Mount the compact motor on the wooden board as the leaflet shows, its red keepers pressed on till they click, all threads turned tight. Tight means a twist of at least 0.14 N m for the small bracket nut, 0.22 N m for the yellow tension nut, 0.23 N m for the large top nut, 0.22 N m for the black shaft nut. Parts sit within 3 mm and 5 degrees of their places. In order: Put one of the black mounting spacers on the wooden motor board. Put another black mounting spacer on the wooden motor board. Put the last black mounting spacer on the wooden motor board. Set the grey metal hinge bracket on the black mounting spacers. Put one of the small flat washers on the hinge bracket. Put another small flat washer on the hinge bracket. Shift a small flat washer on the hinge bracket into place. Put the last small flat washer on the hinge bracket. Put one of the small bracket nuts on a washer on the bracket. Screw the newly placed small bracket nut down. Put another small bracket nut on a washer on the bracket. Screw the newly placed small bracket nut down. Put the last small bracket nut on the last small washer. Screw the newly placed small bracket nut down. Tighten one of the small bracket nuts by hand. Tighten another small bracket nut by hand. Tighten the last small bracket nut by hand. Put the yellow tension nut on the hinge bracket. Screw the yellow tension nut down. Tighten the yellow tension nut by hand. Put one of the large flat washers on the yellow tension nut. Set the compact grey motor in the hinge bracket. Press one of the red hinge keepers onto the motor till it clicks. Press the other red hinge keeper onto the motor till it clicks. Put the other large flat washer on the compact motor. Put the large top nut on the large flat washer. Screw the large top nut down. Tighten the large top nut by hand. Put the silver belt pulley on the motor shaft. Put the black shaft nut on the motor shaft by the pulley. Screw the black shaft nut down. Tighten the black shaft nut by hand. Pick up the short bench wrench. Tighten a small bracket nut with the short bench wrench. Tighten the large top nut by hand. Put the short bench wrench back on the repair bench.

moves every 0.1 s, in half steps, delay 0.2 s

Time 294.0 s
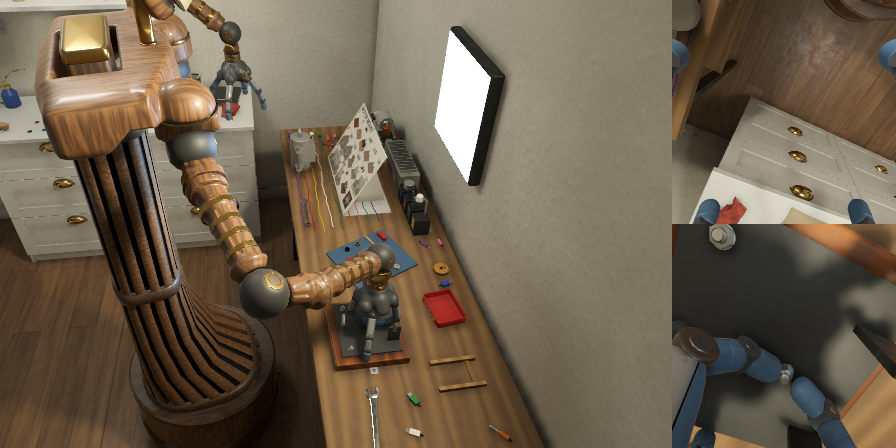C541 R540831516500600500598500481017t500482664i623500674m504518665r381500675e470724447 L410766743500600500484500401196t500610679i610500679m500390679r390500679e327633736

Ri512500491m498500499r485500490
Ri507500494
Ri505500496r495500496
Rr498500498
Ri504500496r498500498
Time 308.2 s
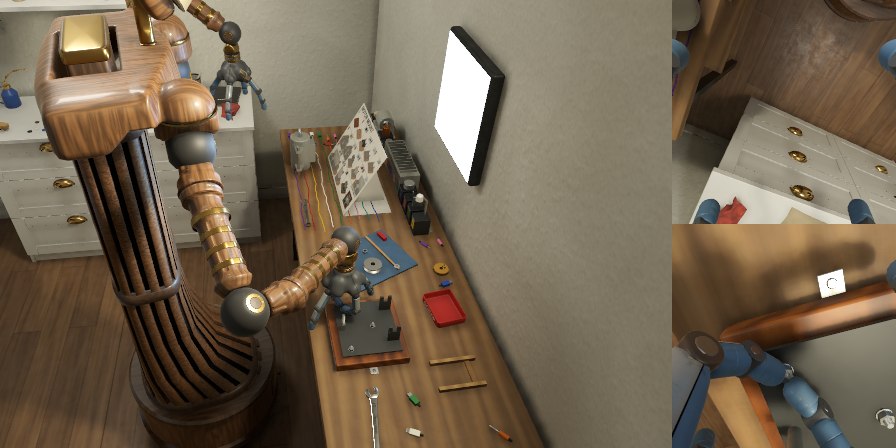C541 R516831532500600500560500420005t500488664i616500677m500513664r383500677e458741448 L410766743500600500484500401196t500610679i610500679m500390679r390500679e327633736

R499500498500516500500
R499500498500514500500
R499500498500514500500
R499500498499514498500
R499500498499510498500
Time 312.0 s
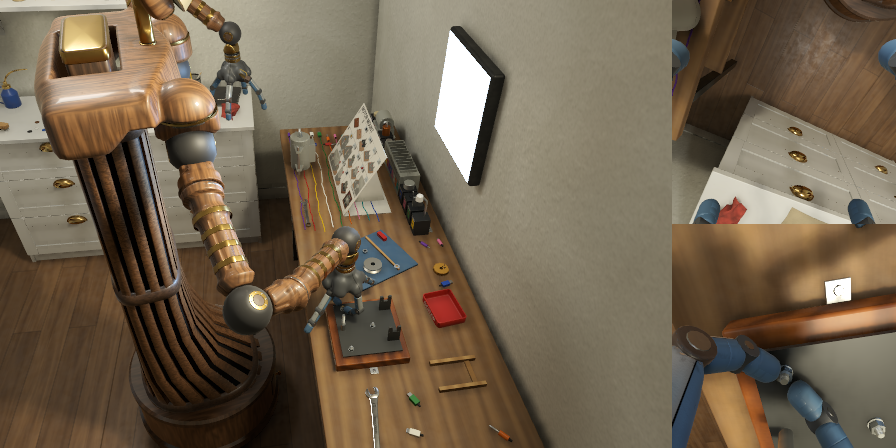C541 R517831533500600500570500428012t500484663i643500660m500516663r354500658e460738448 L410766743500600500484500401196t500610679i610500679m500390679r390500679e327633736

Rt500505500m500494500
Rt500501499m500498498
Rt500511490i501500499m500483485r502500501
Rt500520481i497500502m500470470r505500504
Rt500526474i494500505m500463458r508500507
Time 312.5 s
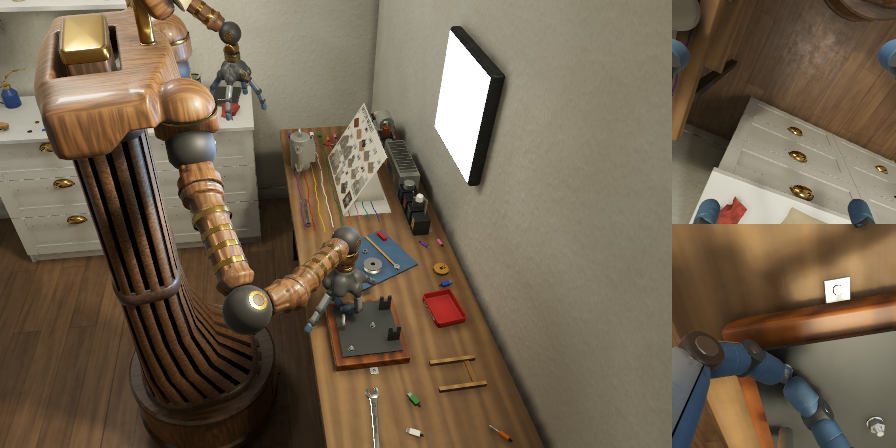C541 R517831532500600500570500428007t500487664i643500660m500513665r354500658e460738448 L410766743500600500484500401196t500610679i610500679m500390679r390500679e327633736

Ri493500506r507500506
Rt500526474i494500504m499462458r506500504
R499500498i495500503r505500504
Ri495500503r503500502
Ri493500504
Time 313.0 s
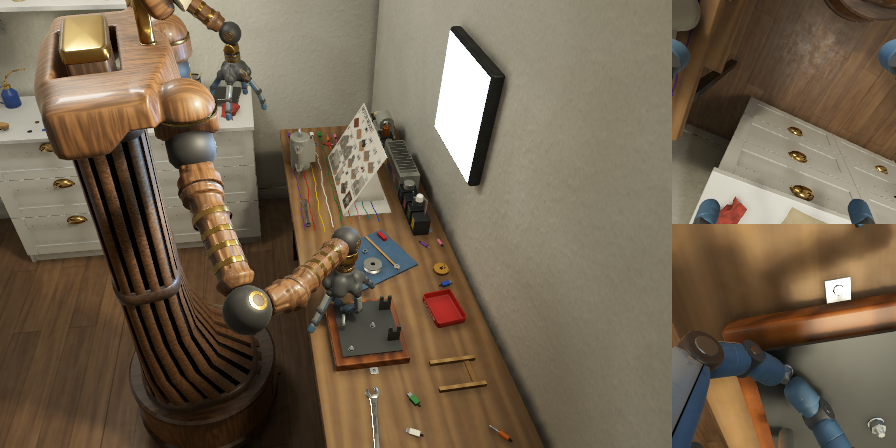C541 R517831532500600500569500428007t500487664i631500669m501514664r370500671e460738448 L410766743500600500484500401196t500610679i610500679m500390679r390500679e327633736

Ri492500504
Ri493500504r502500501
Ri494500503
Ri494500503r503500502
Rr503500502
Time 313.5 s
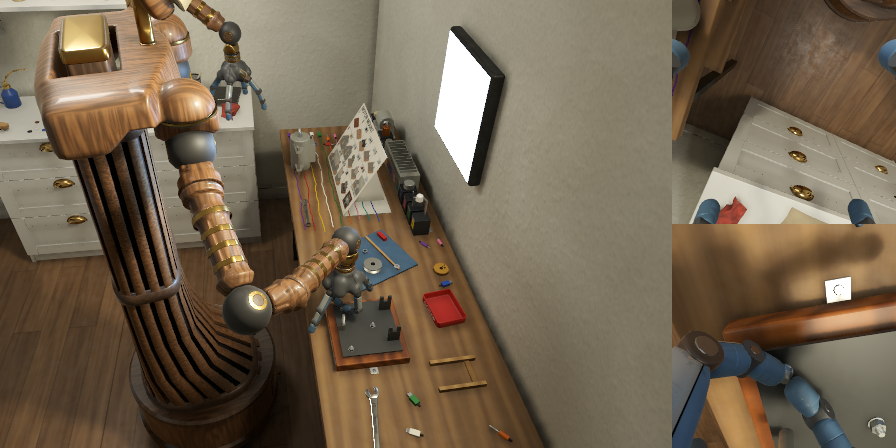C541 R517831532500600500569500428007t500487664i622500675m501514664r372500672e460738448 L410766743500600500484500401196t500610679i610500679m500390679r390500679e327633736

hold
Ri497500501r501500500
R499500498500504500500
R499500498500510500500r501500500
R499500498502514499500r504500502
R499500498502514499500
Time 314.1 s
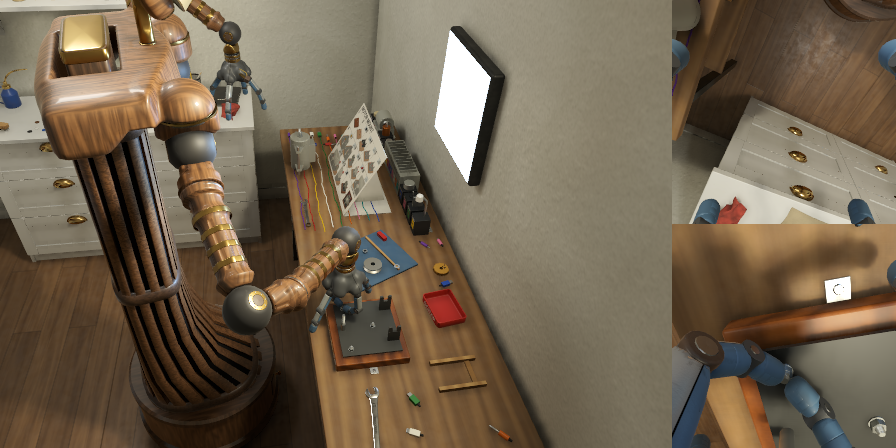C541 R517831532499600500568500426006t500487664i615500677m502513664r375500673e460739448 L410766743500600500484500401196t500610679i610500679m500390679r390500679e327633736

R500500500500512500500m497462458r504500502
R500500500500512500500
R500500500500512500500r503500501
R500500500500512500500
R500500500500514500500m495463459r503500501
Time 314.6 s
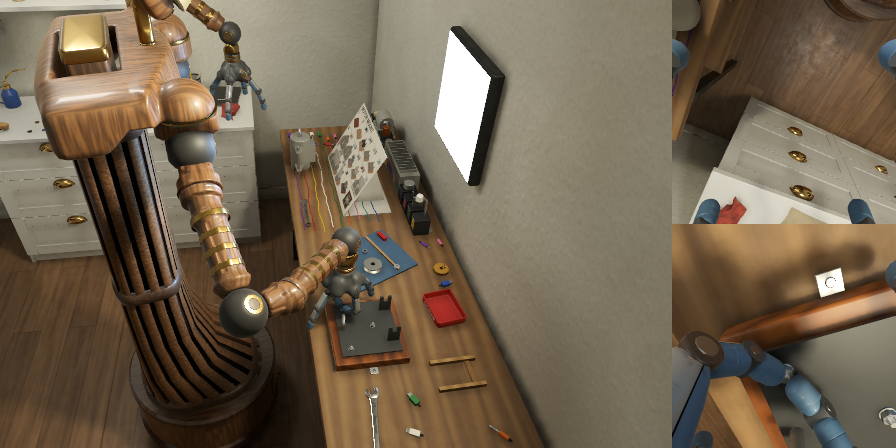C541 R516831532499600501557501418006t500488664i615500677m503513664r380500676e457742449 L410766743500600500484500401196t500610679i610500679m500390679r390500679e327633737

R500500500499514498500e498504501
R500500500499512498500
R500500500500512500500
R500500500502514499500
R500500500502516499500
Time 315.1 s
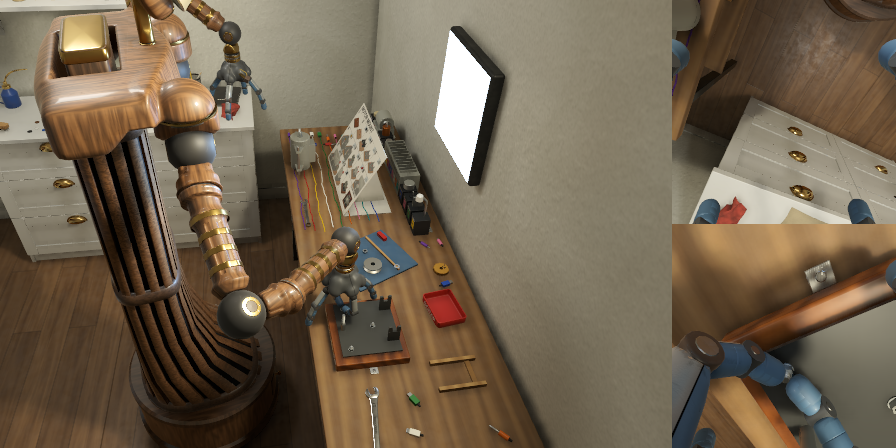C541 R516831532500600500547500412005t500488664i615500677m504513664r383500677e456744449 L410766743500600500484500401196t500610679i610500679m500390679r390500679e327633737

R500500500500516500500
R500500500500514500500t501526473m494463458r501500500
R502500499500510500500
hold
hold
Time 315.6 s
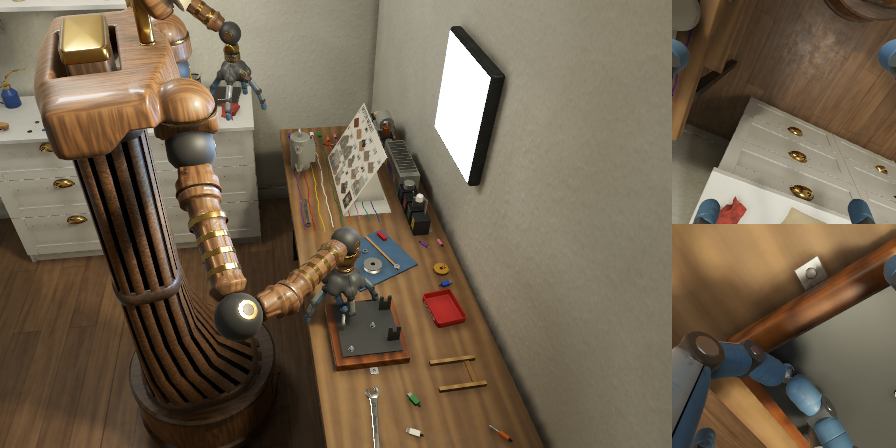C541 R516831532500600501537501407005t500488664i616495677m504513664r384500677e454746450 L410766743500600500484500401196t500610679i610500679m500390679r390500679e327633737

Rt500514488i500503500m496478482
Rt500499500i500499500m500499500
Ri500501500m500501500
Rt500498500i500501500m500502500
Rt500498500m501503500
Rt500497500m500504500
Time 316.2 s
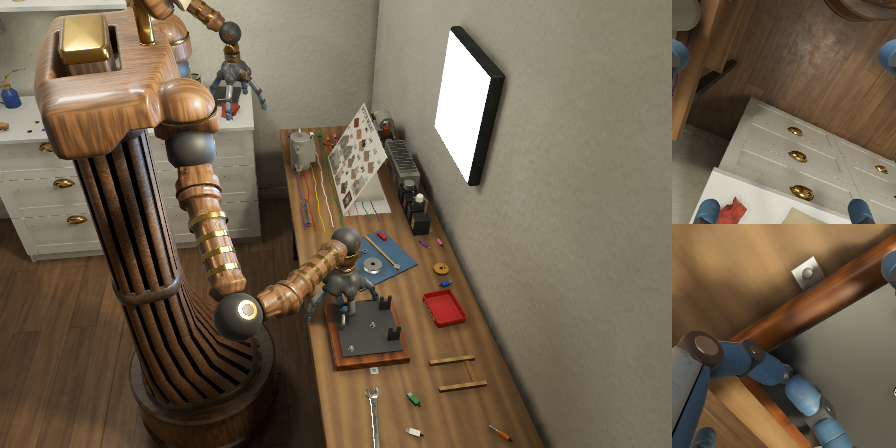C541 R517831533500600501536501407007t500487664i615493677m503513664r385500677e454746450 L410766743500600500484500401196t500610679i610500679m500390679r390500679e327633737

Rt500494500i507504497m499507500r487500494
Rt500495499i517505492m498505499r479500489
Ri528506482m497503499r483500490
Ri525506482r485500490
Ri515503488r489500491
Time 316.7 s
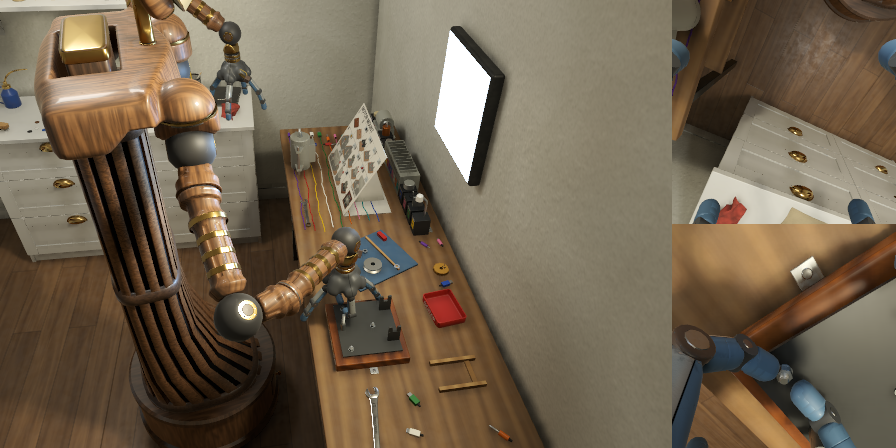C541 R517831532500600501535501406020t500480663i628496671m502520663r369500669e454746450 L410766743500600500484500401196t500610679i610500679m500390679r390500679e327633737

Ri505501495r491500492
Rr495500495
hold
Ri501500500r498500499
R497498499500496500500
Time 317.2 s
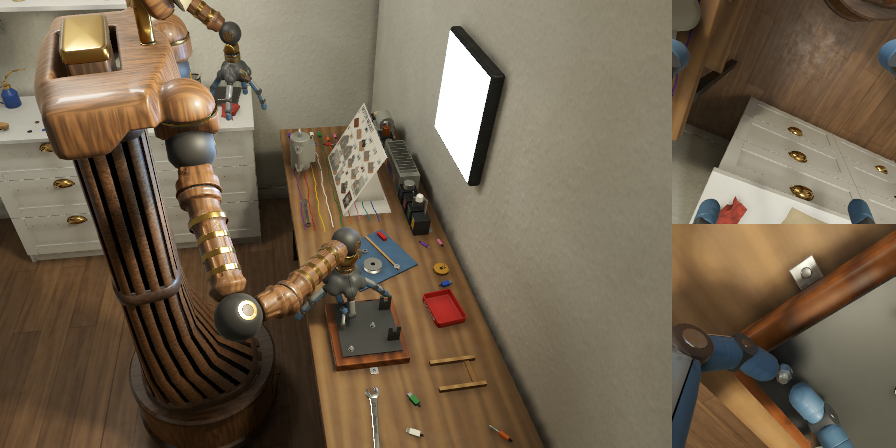C541 R517831532500600501535501406020t500480663i645500657m500520663r355500658e454747450 L410766743500600500484500401196t500610679i610500679m500390679r390500679e327633737

R497498499500490500500
R497500499500484500500
R499500498500476500500
R500498500500468500500
R500498500500464500500e522472494
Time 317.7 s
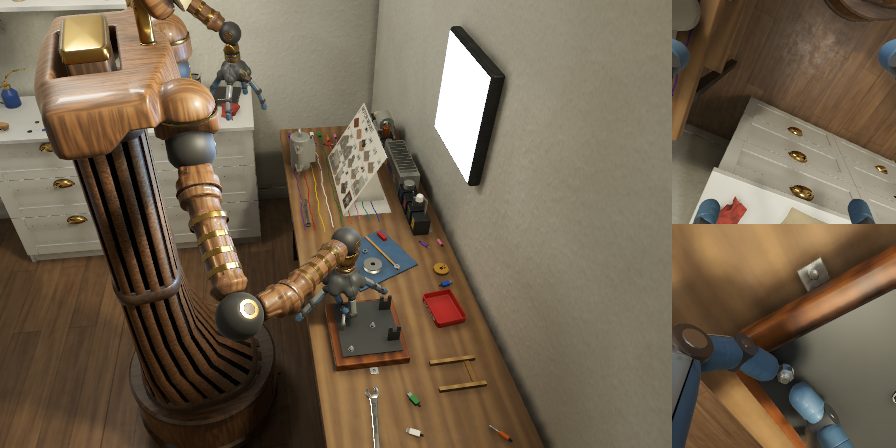C541 R517831532500600500546501411020t500480663i646500657m500520663r354500658e456744449 L410766743500600500484500401196t500610679i610500679m500390679r390500679e327633737

R497500499500464500500
R497498499500464500500
R497498499500464500500e520472495
R499498498502464499500
R499500498502462499500
